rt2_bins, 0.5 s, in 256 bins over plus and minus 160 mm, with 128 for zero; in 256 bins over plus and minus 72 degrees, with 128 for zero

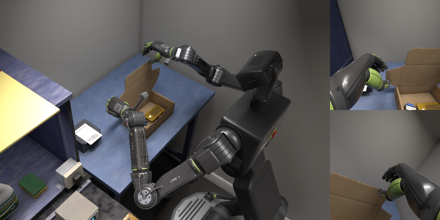R 602 -30 335, 57 14 -81, 82 -8 57, 32, tips 15 23 124, 21 70 125, 4 70 125, -12 71 122, -28 73 109. L 546 212 233, 40 -58 -71, -92 -29 -27, 32, tips 15 -23 124, 21 -70 125, 4 -70 126, -12 -71 121, -27 -73 110. Base. Camera -202 971 1294, 39 -58 -71, -78 -62 9

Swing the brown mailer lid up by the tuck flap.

0 128 164 124 122 138 132 170 128 128 128 128 128 128 128 128 128 128 128 128 128 128 128 159 135 118 105 140 137 170 128 128 128 128 128 128 128 128 128 128 128 128 128 128 128 128 128 128
